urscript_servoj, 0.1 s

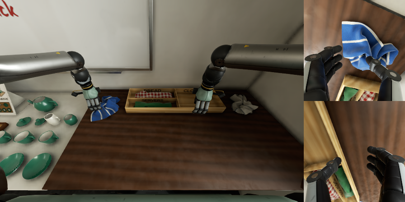R joints 120 43 -123 103 -74 19 -25, 534 -270 154, 0 1 -100, -99 16 0, 60, tips 0 -40 145, 23 38 146, 0 38 147, -23 37 147. L joints 113 43 -127 83 -72 19 -39, 593 364 109, 0 0 -100, 97 25 0, 55, tips 0 37 145, 23 -36 147, 0 -36 147, -23 -37 146. Torso joints 687. Base. Head 0 46. Camera 136 1 615, 69 0 -72, 0 -100 0
servoj([2.1014, 0.7516, -2.1444, 1.7981, -1.2861, 0.3296, -0.4306]) # right
rq_move(133) # right
set_thumb([0.000, -0.040, 0.145]) # right
set_index([0.023, 0.038, 0.146]) # right
set_middle([0.000, 0.038, 0.147]) # right
set_ring([-0.023, 0.037, 0.147]) # right
servoj([1.9743, 0.7585, -2.2126, 1.4401, -1.2523, 0.3299, -0.6765]) # left
rq_move(143) # left
set_thumb([0.000, 0.037, 0.145]) # left
set_index([0.023, -0.036, 0.147]) # left
set_middle([0.000, -0.036, 0.147]) # left
set_ring([-0.023, -0.037, 0.146]) # left
set_torso([0.687])
set_base([0.000, 0.000, 0.0000])
set_head([0.0003, 0.7994])

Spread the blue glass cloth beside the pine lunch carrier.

rq_move(134) # right
set_thumb([0.000, -0.041, 0.145]) # right
servoj([1.9432, 0.8106, -2.2291, 1.4541, -1.2155, 0.2922, -0.7053]) # left
rq_move(140) # left
set_thumb([0.000, 0.038, 0.145]) # left
set_index([0.023, -0.036, 0.146]) # left
set_middle([0.000, -0.037, 0.147]) # left
set_ring([-0.023, -0.036, 0.146]) # left
set_base([0.000, 0.000, -0.0002])
